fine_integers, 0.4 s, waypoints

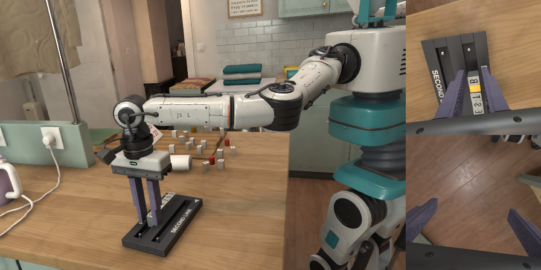R 374 -343 174, 0 0 -100, 0 100 0, 128. L 54 786 37, 0 0 -100, 77 64 0, 29. Base. Camera -518 904 433, 85 -41 -34, -46 -89 -8
37363,-34281,17411,7,31415,1,12800,5358,78616,3660,13368,28399,3,2908,0,0,0

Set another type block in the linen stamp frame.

37372,-34291,17404,7,31418,-1,12800,5382,78578,4651,13362,28386,-11,2984,1,-5,2
